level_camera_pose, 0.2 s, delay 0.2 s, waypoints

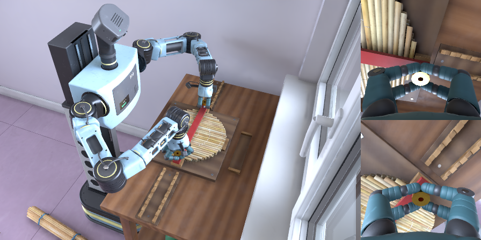R -5 1010 813, 0 100 0, -95 0 -32, 0, tips 19 -8 108, 19 8 107, -19 8 107, -19 -8 107. L 120 1009 1125, 0 100 0, 16 0 99, 0, tips 19 6 108, 19 -8 108, -19 -7 108, -19 8 107. Base. Camera 1048, 0 70 71, 100 -1 0
R499752453500600500405500468000t500500500i500500500m500500500r500500500 L530752531500600500516500599000t500500500i500500500m500500500r500500500 B500500500

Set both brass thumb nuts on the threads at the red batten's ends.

R499753453499600500410500456000t500504498i500495496m500495496r500505496 L530753531500600500424500565000t500496497i500507495m500507494r500493495 B499500500
